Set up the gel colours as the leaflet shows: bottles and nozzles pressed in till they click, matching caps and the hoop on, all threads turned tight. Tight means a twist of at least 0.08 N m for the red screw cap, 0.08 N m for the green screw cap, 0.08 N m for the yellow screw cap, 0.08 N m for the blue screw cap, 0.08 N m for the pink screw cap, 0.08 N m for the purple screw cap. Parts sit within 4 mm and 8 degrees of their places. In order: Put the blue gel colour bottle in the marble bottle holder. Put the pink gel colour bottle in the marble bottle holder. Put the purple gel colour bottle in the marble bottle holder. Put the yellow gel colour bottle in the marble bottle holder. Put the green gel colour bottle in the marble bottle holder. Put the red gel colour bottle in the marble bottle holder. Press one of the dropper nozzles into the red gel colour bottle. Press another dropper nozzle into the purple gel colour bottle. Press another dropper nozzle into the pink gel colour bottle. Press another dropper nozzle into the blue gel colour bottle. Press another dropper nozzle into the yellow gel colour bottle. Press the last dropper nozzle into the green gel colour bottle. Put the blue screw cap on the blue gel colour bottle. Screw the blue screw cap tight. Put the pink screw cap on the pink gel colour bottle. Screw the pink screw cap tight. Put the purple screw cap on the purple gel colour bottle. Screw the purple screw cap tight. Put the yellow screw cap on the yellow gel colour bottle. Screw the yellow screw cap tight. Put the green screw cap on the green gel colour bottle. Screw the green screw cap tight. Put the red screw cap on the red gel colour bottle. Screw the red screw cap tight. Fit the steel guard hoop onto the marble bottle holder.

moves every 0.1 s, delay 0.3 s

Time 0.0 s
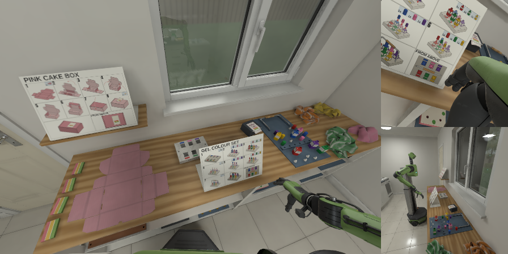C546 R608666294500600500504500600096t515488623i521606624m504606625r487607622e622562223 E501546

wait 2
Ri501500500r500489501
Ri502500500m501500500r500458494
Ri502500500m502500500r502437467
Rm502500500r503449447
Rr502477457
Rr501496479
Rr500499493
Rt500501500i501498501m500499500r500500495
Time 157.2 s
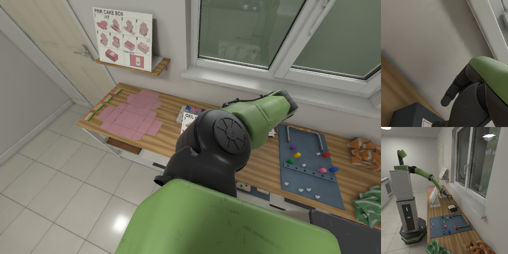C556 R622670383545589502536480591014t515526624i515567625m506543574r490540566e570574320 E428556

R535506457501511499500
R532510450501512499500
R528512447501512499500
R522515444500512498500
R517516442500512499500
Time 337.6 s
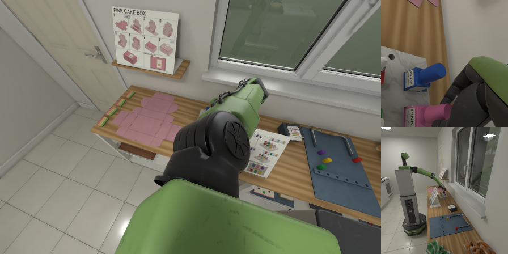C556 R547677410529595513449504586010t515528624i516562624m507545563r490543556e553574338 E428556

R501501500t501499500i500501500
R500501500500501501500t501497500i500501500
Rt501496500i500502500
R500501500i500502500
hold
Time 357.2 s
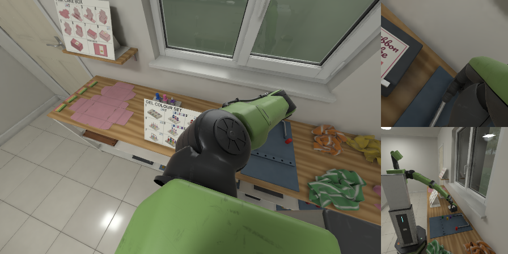C556 R614673375507598483520516597024t515519624i515574625m507543574r490540566e570576319 E428556

R503505486
hold
R500500499500500500500
hold
hold
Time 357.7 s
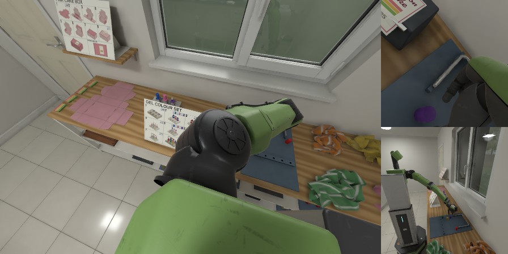C556 R618678363512596477513522597024t515519624i515574625m507543574r490540566e572577314 E428556

hold
hold
R499499501
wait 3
R499505500501501497500
R499511499503502492500
R498516499504503488500
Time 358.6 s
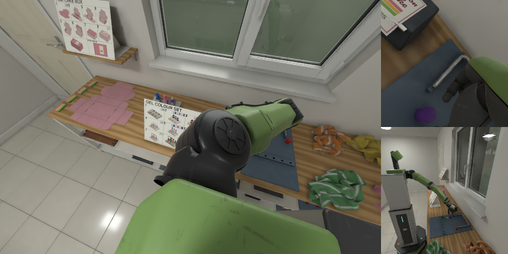C556 R618678363512596477513522597024t515519624i515574625m507543574r490540566e572577314 E428556

R499516499505503487500
R498517499505502489500
R499517499504502492500
R499516499
R500512500501500499500
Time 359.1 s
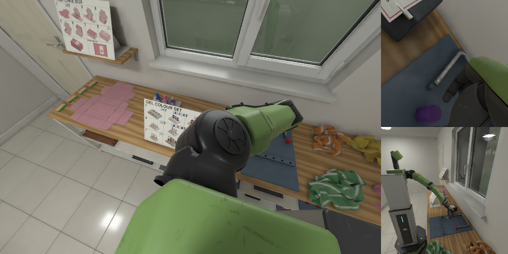C556 R618685363529594483520512597024t515519624i515574625m507543574r490540566e572580313 E428556

R500507500
hold
hold
Rt501504500i500497500
Rt501505500i500496500
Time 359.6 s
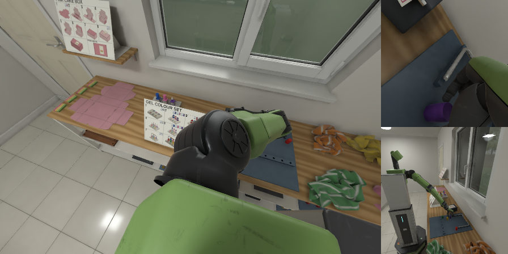C556 R618690363532594485521508597024t515519624i515574625m507543574r490540566e569587311 E428556

Rt500505500
Rt500504500i500496500
Rt500503500i500496500
Rt500503500
Rt500503500i500496500
Rt500504500i500496500
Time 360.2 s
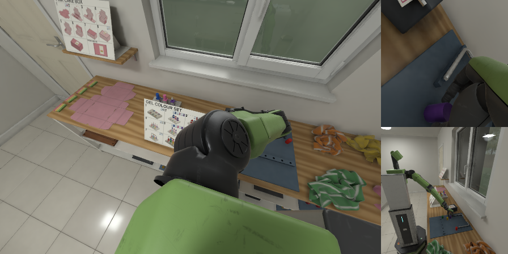C556 R618690363532594485521508597015t515526624i515569625m507543574r490540566e569587311 E428556

Rt500504500
Rt500501500i500499500
Rt500505499i500495499m500500498r500501499
Rt500509497i501491497m500500497r500500497
Rt501510497i502489497m500500497
Rt501511497i502489497m500500497r500500497
Rm500500497r500500497
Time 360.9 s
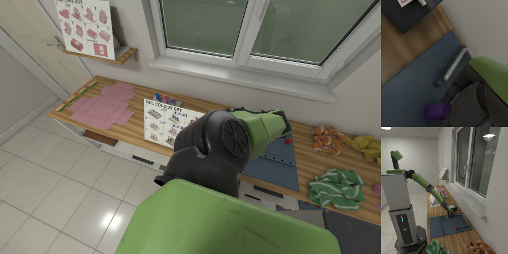C556 R618690363532594485521508597011t515529624i515566625m507543573r490540565e569587311 E428556

Rm500500497
Rm500500497r500500497
R500499500
R500493500m500500497r500501497
R500485502499500500500
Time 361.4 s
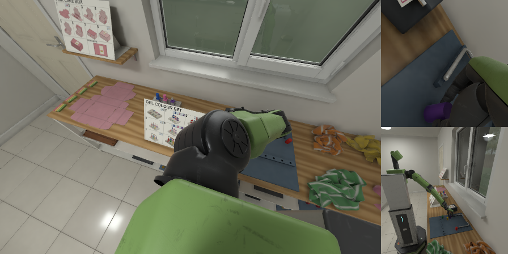C556 R618690363532594485521508597010t515529624i516565625m507543569r490540561e569587311 E428556

R501478506497496503500t502511497m500500497r500501498
R501475512495492506500
R498471524493485506500
R492468533493478505500m500501499r500501499
R484468537493474504500
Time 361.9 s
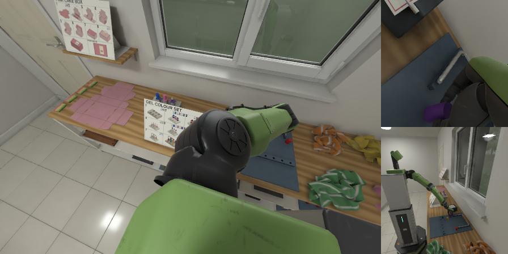C556 R618684365530594483518512598010t515529624i516565625m507543564r490541557e572578314 E428556

R477470536494473503500
R470475534496472502500
R465480531497472502500
R459485529498472503500
R456488526499472503500
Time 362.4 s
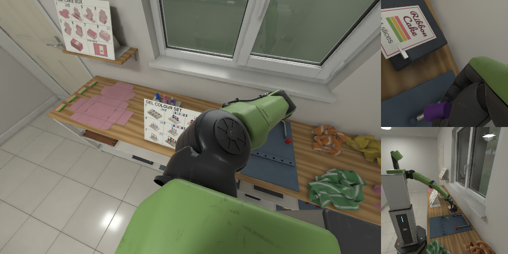C556 R611668382530594485476523594010t516529624i516565625m507544563r490542556e567574324 E428556

R452490524500472503500
R450492522500472503500
R448494519502472504500
R447495517503472505500
R446495516504472505500
